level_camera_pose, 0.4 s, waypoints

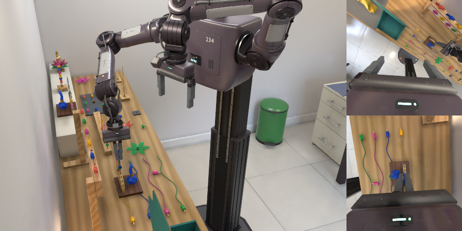R -224 914 1239, 10 94 -33, -95 0 -31, 4. L 8 524 1020, 0 100 0, -73 0 68, 110. Base. Camera 1083, 0 50 87, 100 0 0
R444729560510594467405500469004 L502631505500600500427500568110 B500500500

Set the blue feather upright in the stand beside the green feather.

R444731560510594467405500469000
